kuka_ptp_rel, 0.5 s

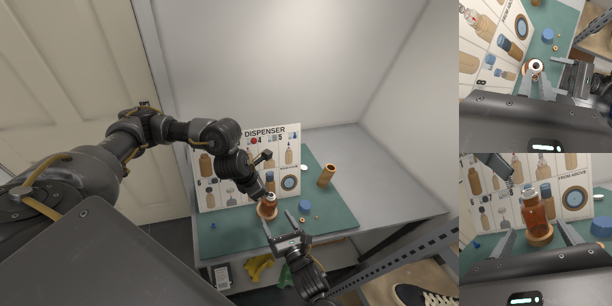R joints 28 17 -89 88 30 -9 -146, 476 88 81, 64 76 -13, 76 -65 0, 84. L joints 63 40 -75 125 -69 -39 -60, 489 149 180, 43 -34 -84, -62 -79 0, 15. Torso joints 841. Base. Head 33 46. Camera 118 44 739, 58 38 -72, 55 -84 0

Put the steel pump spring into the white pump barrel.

R: PTP_REL {A1 0.02, A2 0.03, A3 0.02, A4 -0.03, A5 -0.03, A6 0.05, A7 0.08}
L: PTP_REL {A1 0.15, A2 -1.94, A3 0.09, A4 -2.81, A5 0.28, A6 0.01, A7 -0.91}
L: GRIP(7.6)
